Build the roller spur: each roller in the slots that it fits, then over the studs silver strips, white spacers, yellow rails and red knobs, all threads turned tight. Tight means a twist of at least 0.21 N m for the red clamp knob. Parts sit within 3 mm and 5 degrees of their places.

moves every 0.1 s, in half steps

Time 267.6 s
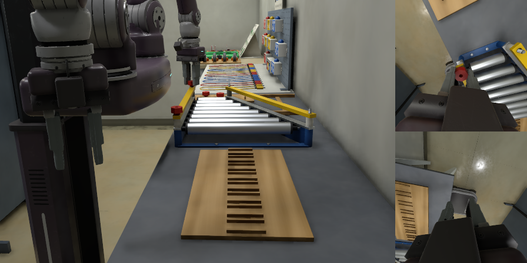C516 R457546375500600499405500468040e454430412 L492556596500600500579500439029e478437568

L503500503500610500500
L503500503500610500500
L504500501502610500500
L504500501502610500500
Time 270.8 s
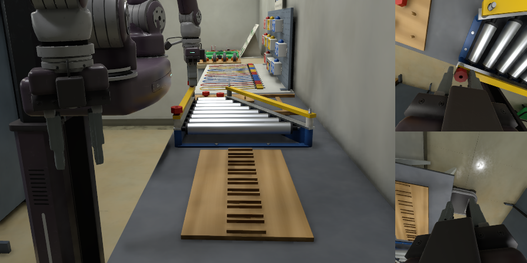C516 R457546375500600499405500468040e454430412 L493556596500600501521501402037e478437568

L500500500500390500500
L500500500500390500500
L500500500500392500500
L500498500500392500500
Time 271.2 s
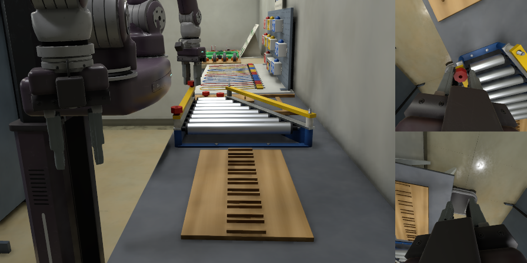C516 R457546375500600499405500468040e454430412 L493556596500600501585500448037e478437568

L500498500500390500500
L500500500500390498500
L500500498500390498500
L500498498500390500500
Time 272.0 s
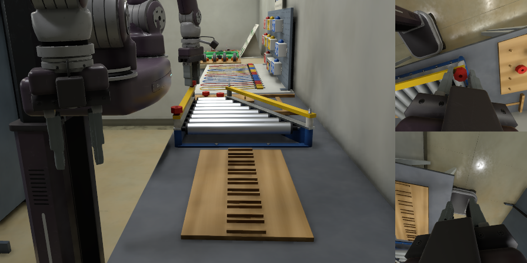C516 R457546375500600499405500468040e454430412 L493556596500600501545499589037e478437568

L500500500500390500500
L500498500500390500500
L500498500500394500500
L500500500500408500500
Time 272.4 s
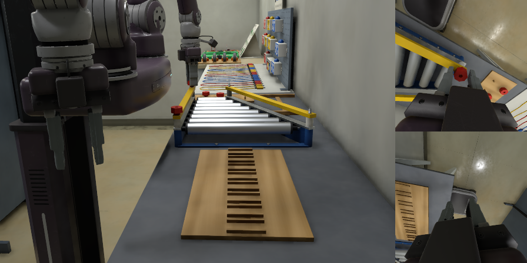C516 R457546375500600499405500468040e454430412 L492556596500600500468500595037e478437568

L500500500500428500500
L500500500502460500500
hold
L500498498
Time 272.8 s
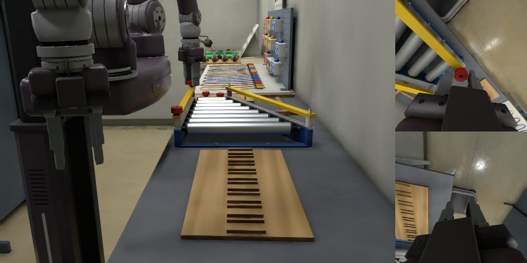C516 R457546375500600499405500468040e454430412 L492556596500600501445499584037e478437568

hold
L500498500500500500463
hold
L502500500
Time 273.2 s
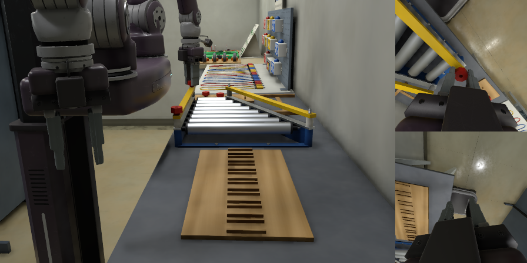C516 R457546375500600499405500468040e454430412 L492556596500600501445499584029e478437568

hold
L502500500500508500500
L502500500500538500500
L502500500500568500500
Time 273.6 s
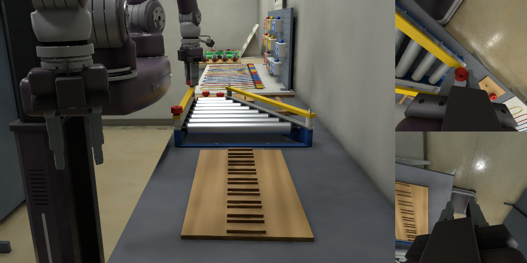C516 R457546375500600499405500468040e454430412 L492556596500600501462499592029e478437568

L502500500500590500500
L502500500500604500500
L502500500500610500500
L502500500500610500500
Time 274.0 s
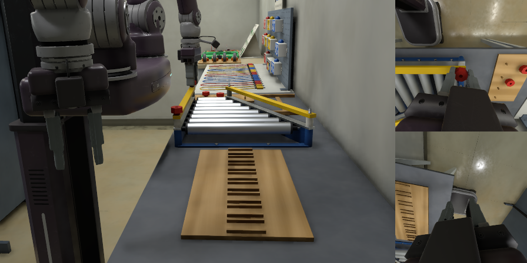C516 R457546375500600499405500468040e454430412 L492556596500600501527499596029e478437568

L502500500500610500500
L502500500500610500500
L502500500500610500500
L502500500500610500500
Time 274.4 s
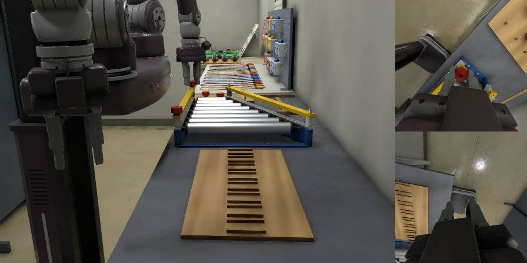C516 R457546375500600499405500468040e454430412 L492556596500600501593499537029e478437568

L502500500500612500500
L502500500500612500500
L502500500500610500500
L502500500500610500500
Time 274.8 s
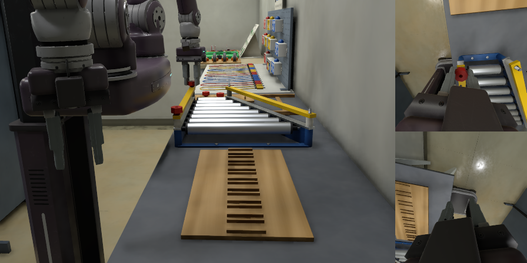C516 R457546375500600499405500468040e454430412 L492556596501600500590500456029e478437568

L502500500500610500500
L502500500502610500500
L502500500502610500500
L502500500500610500500
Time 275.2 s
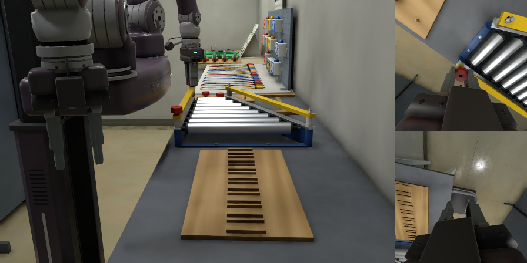C516 R457546375500600499405500468040e454430412 L492556596500600500529500404029e478437569

L502500500502610500500
L502500500502610500500
L502500500500610500500
L502500500500608500500
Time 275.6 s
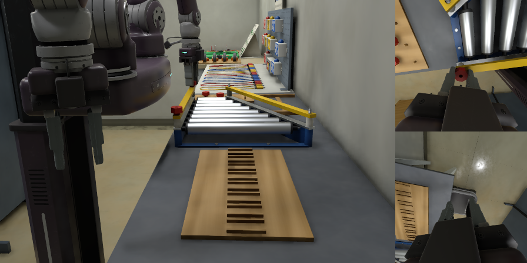C516 R457546375500600499405500468040e454430412 L492556596500600500459500409029e478437569

L502500500502608500500
L502500500500610500500
L502500500500610500500
L502500500500606500500
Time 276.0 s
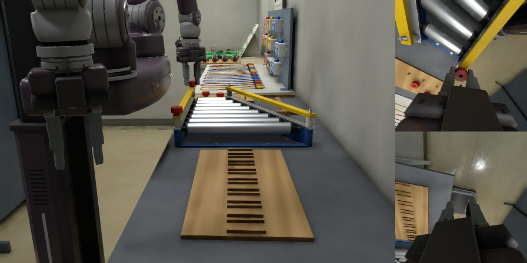C516 R457546375500600499405500468040e454430412 L492556596500600500405500468029e478437569

L502500500500592500500
L502500500500572500500
L502500500500540500500
hold
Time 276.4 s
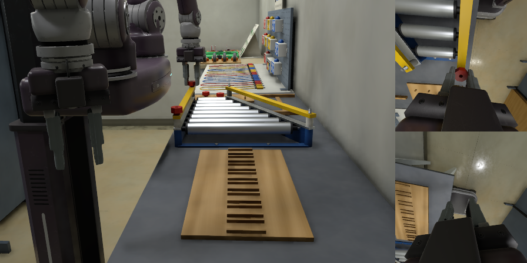C516 R457546375500600499405500468040e454430412 L492556596500600500402500520029e478437569

L502500500500502500500
hold
hold
L502500500500498500510
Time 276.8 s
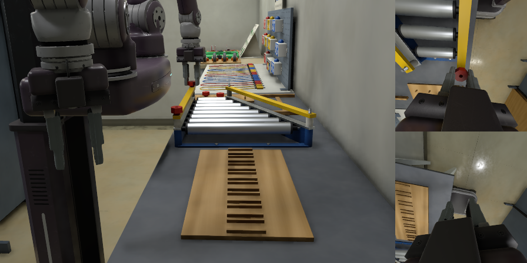C516 R457546375500600499405500468040e454430412 L492556596500600500402500521029e478437569

L502500500500498500508
hold
hold
L500498498500492500500
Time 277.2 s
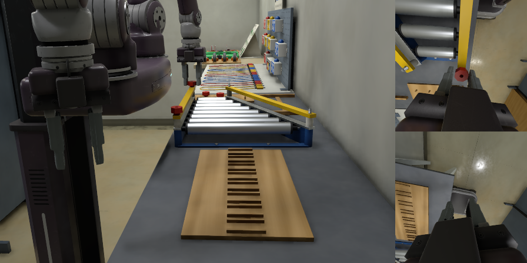C516 R457546375500600499405500468040e454430412 L493556596500600500402500520037e478437569

L500498498500464500500
L500500500500434500500
L500500500500410500500
L500500500500396500500
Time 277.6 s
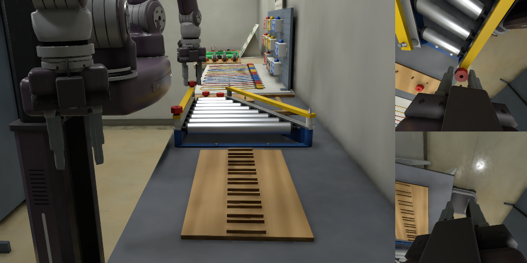C516 R457546375500600499405500468040e454430412 L493556596500600500405500467037e478437569

L500498500500392500500e497504495
L500498500500390500500
L500500500500390500500
L500500500500390500500
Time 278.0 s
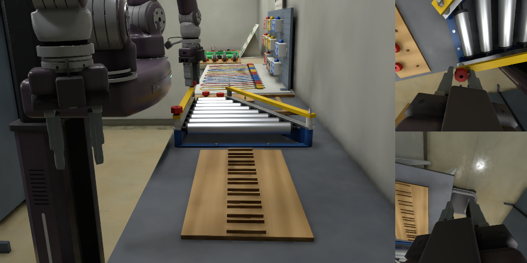C516 R457546375500600499405500468040e454431413 L493556596501600501450501413037e478437568

L500500500500390500500
L500498500500390500500
L500500498500390500500
L500500498500390500500
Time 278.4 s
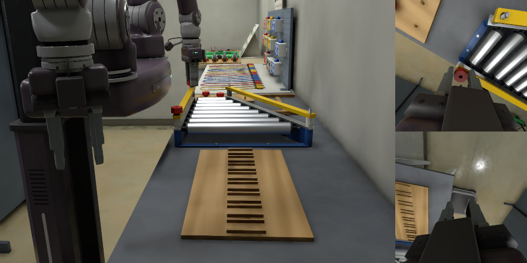C516 R457546375500600499405500468040e454431413 L493556596500600501540501408037e478437568

L500500500500390500500
L500498500500390500500
L500498500500390500500
L500500500500390500500
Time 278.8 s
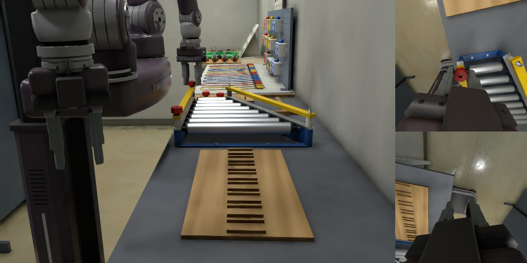C516 R457546375500600499405500468040e454431413 L493556596500600501594501467037e478437568

L500500500500390498500
L500500500500390498500
L500498500500390500500
L500498500498390500500
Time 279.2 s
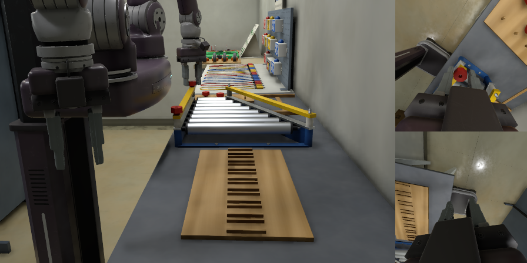C516 R457546375500600499405500468040e454431413 L493556596500600501589500546037e478437568

L500500498500392498500
L500500500500392500500
L500498500500390500500
L500498500500390500500
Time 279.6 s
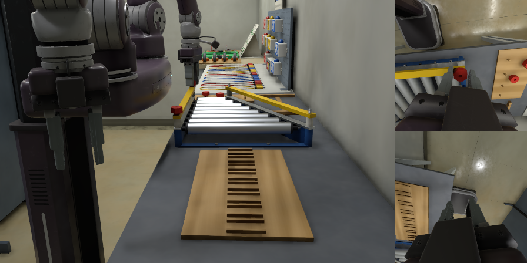C516 R457546375500600499405500468040e454431413 L493556596500600501527499596037e478437568

L500500498500390500500
L500500500500394500500
L500500500500408500500
L500500500500428500500
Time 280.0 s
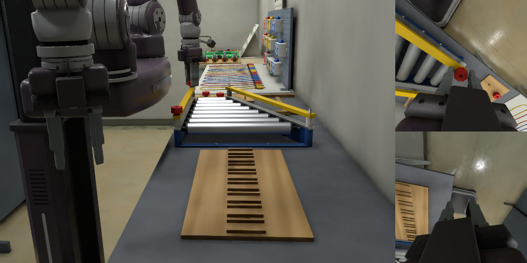C516 R457546375500600499405500468040e454431413 L493556596500600500456500590037e478437568

L500498500500460500500
L500498500
hold
hold
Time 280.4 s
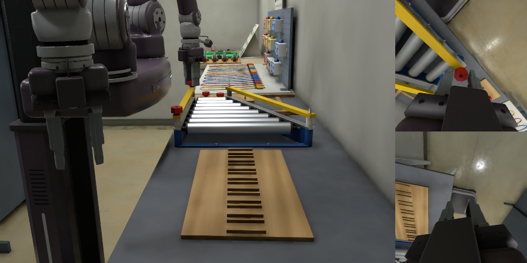C516 R457546375500600499405500468040e454431413 L492556596500600500446500584037e478437568

L500500500500500500463
hold
hold
hold
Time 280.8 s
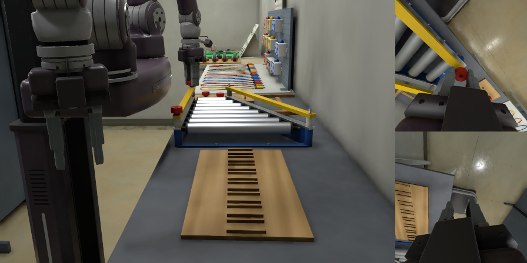C516 R457546375500600499405500468040e454431413 L492556596500600500446500584029e478437568

L500500500502508500500
L500500500502536500500
L500500500500568500500
L500500500500592500500
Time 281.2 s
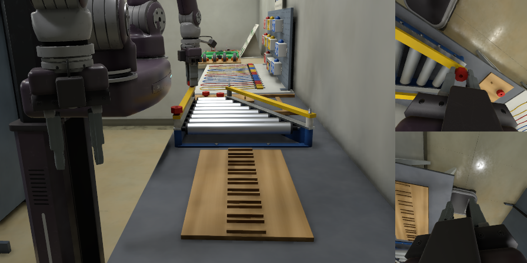C516 R457546375500600499405500468040e454431413 L493556596500600500478500598029e478437568

L500500500500604500500
L500500500500608500500
L500500500500608500500
L500500500500610500500
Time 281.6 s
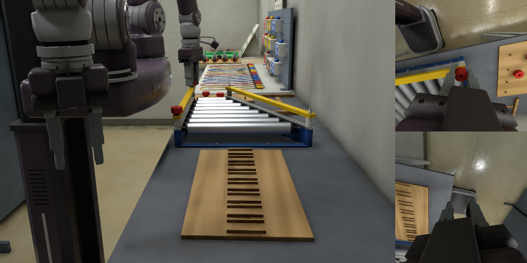C516 R457546375500600499405500468040e454431413 L492556596500600500555499584029e478437568

L500500502500610500500
L500500502500610500500
L501500502500610500500
L501500502500610500500
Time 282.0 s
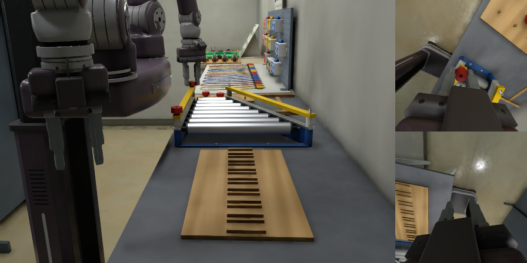C516 R457546375500600499405500468040e454431413 L492556596500600500599500516029e478437568

L501500502500610500500
L501500502500610500500
L501500502500610500500
L501500502500610500500
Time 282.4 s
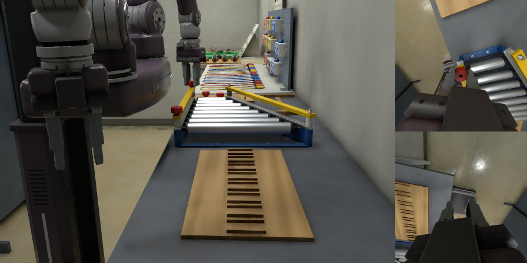C516 R457546375500600499405500468040e454431413 L492556596500600500579500439029e478437568

L503500503500610500500
L504500501500610500500
L504500501500610500500
L504500501500610500500
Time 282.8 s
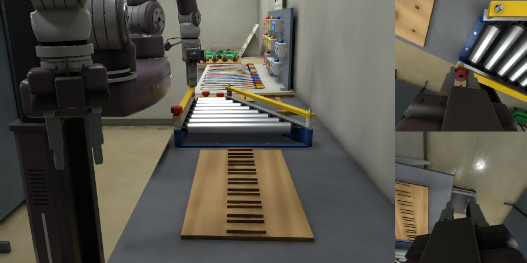C516 R457546375500600499405500468040e454431413 L492556596500600501509501400029e478437568

L504500501500610500500
L504500501500610500500
L504500501500610500500
L504500501500610500500
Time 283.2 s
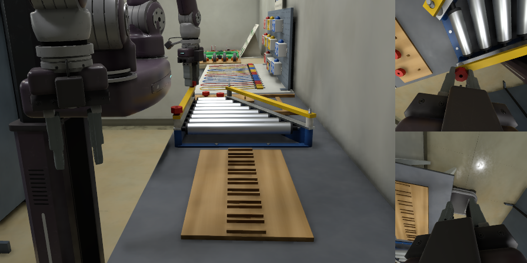C516 R457546375500600499405500468040e454431413 L492556596500600501433501426029e478437568

L502500499500610500500
L502500499500610500500
L502500499500606500500
L502500499500592500500
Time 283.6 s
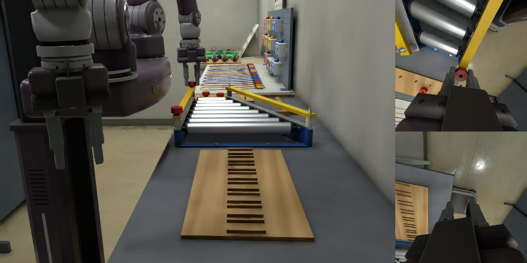C516 R457546375500600499405500468040e454431413 L492557596500600501400500495029e478437568

L502500499500572500500
L502500499500540500500
hold
hold
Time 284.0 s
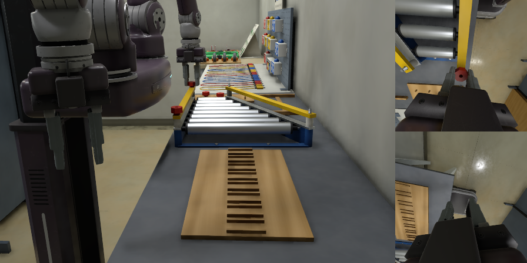C516 R457546375500600499405500468040e454431413 L492557596500600501402500521029e478437569

L502500499500500500510
L502500499500500500508
hold
L500498500500478500500
